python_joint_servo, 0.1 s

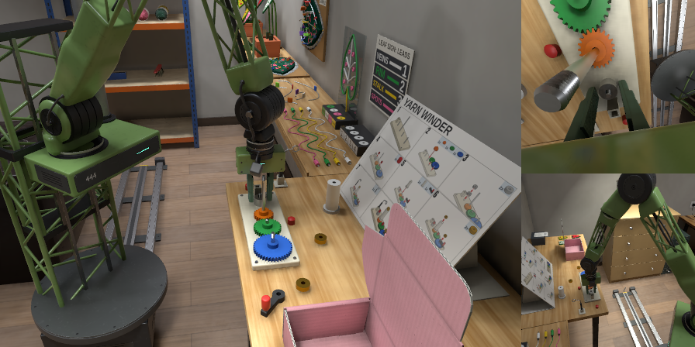R joints -4 34 126 0 19 54, 683 45 28, 0 0 -100, -77 -64 0, 36. Torso joints 585. Base. Camera 1128 -697 580, -45 75 -48, 86 51 0
arm.servo_j([-0.073, 0.601, 2.203, -0.001, 0.337, 0.950])
arm.gripper.move(0.036)
torso.move(0.585)
base.move(0.000, 0.000, 0.000)

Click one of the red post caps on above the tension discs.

arm.servo_j([-0.073, 0.597, 2.202, 0.000, 0.342, 0.949])
arm.gripper.move(0.042)
